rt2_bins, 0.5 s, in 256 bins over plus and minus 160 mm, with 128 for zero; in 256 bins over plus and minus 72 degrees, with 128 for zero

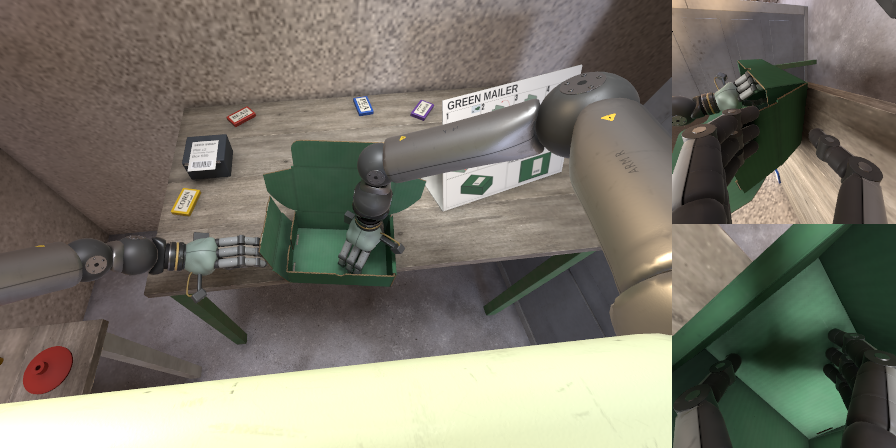R 472 -110 819, 0 1 -100, -77 64 1, 98, tips 0 -60 145, 23 57 146, 0 56 147, -23 55 147. L 445 150 887, 10 -89 -45, 16 46 -87, 57, tips 0 38 145, 23 -36 146, 0 -36 147, -23 -38 147. Base. Head -6 58. Camera 120 -4 1539, 52 -5 -85, -10 -99 0

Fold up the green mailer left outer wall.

0 128 128 128 128 128 128 84 128 129 127 128 128 128 128 128 128 128 129 128 145 98 142 129 145 123 138 128 128 128 128 127 128 128 128 128 128 128 128 128 128 128 128 128
